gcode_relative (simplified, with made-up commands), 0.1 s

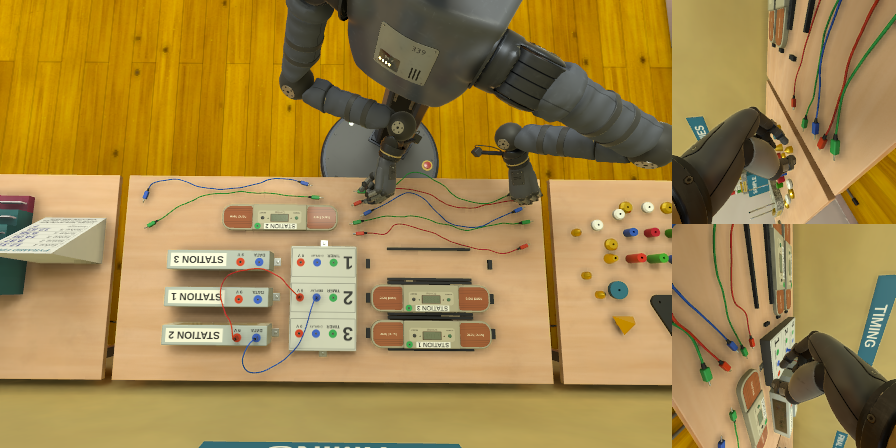R 320 55 130, 55 -45 -70, 63 78 0, 9, tips 16 30 124, 16 64 125, 6 44 74, -10 41 66, -21 39 60. L 65 467 84, -27 65 -71, -92 -39 0, 9, tips 15 -30 124, 15 -64 125, 6 -43 74, -10 -40 66, -22 -40 59. Base. Camera 588 113 1261, -13 -8 -99, -51 86 0

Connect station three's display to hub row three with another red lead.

T1 G91 G1 X-0.5 Y-0.4 Z-6.2 A0.0 B0.0 C0.0 S9.1
T2 G91 G1 X0.5 Y0.1 Z-3.1 A0.0 B0.0 C0.0 S9.2
